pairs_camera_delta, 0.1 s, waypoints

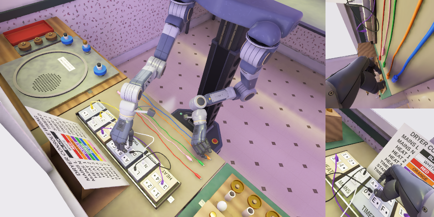R -146 161 894, 7 69 72, -48 66 -58, 10, tips 15 29 124, 15 65 126, 6 44 74, -10 40 66, -21 39 60. L 205 207 989, 58 80 14, 63 -55 54, 12, tips 14 -28 124, 15 -66 126, 7 -44 74, -10 -40 66, -21 -39 60. Base. Camera 920, 7 -62 -78

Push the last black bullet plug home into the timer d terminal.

R: position x=+0 y=+11 z=+25 rotation rx=+7.6 ry=-15.4 rz=+3.5 grip=+1 thumb thumb_x=+0 thumb_y=-1 thumb_z=+0 index index_x=-1 index_y=+0 index_z=+0 middle middle_x=+0 middle_y=+0 middle_z=+0 ring ring_x=+0 ring_y=+0 ring_z=-1 little little_x=+0 little_y=+0 little_z=+0 | L: position x=+0 y=+0 z=+0 grip=+1 thumb thumb_x=+0 thumb_y=+1 thumb_z=+0 index index_x=+0 index_y=-1 index_z=+0 middle middle_x=-1 middle_y=+0 middle_z=+0 ring ring_x=+0 ring_y=+0 ring_z=-1 little little_x=+0 little_y=+0 little_z=+0 | base forward=+0 left=+0 turn_left=+0.0
